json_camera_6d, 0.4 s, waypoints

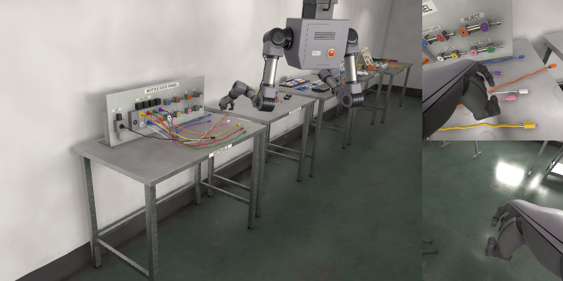R 863 -301 2369, -8 60 80, 83 48 -28, 12, tips 15 28 108, 23 65 109, 5 43 74, -11 40 66, -27 38 60. L 107 -204 2343, 13 76 63, 95 9 -31, 10, tips 16 -29 109, 22 -65 110, 5 -44 74, -11 -40 66, -27 -38 60. Base. Camera 764, 2 -93 -36
{"right": {"position": [0.863, -0.301, 2.369], "rotation": [0.554, -0.642, 0.531, 0.829, 0.482, -0.282], "gripper": 0.012, "thumb": [0.015, 0.028, 0.108], "index": [0.023, 0.065, 0.109], "middle": [0.005, 0.043, 0.074], "ring": [-0.011, 0.040, 0.066], "little": [-0.027, 0.038, 0.060]}, "left": {"position": [0.107, -0.204, 2.343], "rotation": [0.292, -0.641, 0.710, 0.947, 0.090, -0.308], "gripper": 0.010, "thumb": [0.016, -0.029, 0.109], "index": [0.022, -0.065, 0.110], "middle": [0.005, -0.044, 0.074], "ring": [-0.011, -0.040, 0.066], "little": [-0.027, -0.038, 0.060]}, "base": [0.000, 0.000, 0.000]}

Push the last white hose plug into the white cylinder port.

{"right": {"position": [0.863, -0.301, 2.369], "rotation": [0.554, -0.642, 0.530, 0.830, 0.481, -0.284], "gripper": 0.011, "thumb": [0.015, 0.028, 0.108], "index": [0.022, 0.065, 0.109], "middle": [0.005, 0.043, 0.073], "ring": [-0.011, 0.040, 0.066], "little": [-0.027, 0.038, 0.059]}, "left": {"position": [0.107, -0.204, 2.343], "rotation": [0.292, -0.643, 0.708, 0.947, 0.090, -0.309], "gripper": 0.010, "thumb": [0.016, -0.029, 0.109], "index": [0.022, -0.065, 0.110], "middle": [0.005, -0.044, 0.074], "ring": [-0.011, -0.041, 0.066], "little": [-0.027, -0.038, 0.059]}, "base": [0.011, -0.025, -0.052]}
